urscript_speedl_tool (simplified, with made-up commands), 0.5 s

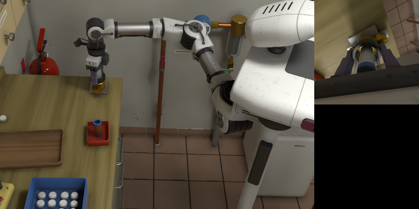R -189 1083 1322, -1 100 0, 25 0 97, 58. Base. Camera 1142, 3 68 73, 100 -4 0

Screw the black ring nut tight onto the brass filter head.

speedl(in_tool([0.001, 0.001, 0.000, 0.00, 0.00, 2.04]), a=5)
rq_move(143)
set_base([0.000, 0.000, 0.000])
